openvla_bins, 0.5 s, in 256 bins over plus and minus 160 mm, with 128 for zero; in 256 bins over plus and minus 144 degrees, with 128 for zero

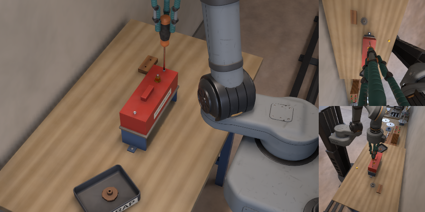R 17 -228 1212, -1 67 74, 91 -30 28, 31. Base. Camera 1059, 0 -67 -74

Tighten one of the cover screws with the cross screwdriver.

126 128 128 128 166 170 39 128 128 128
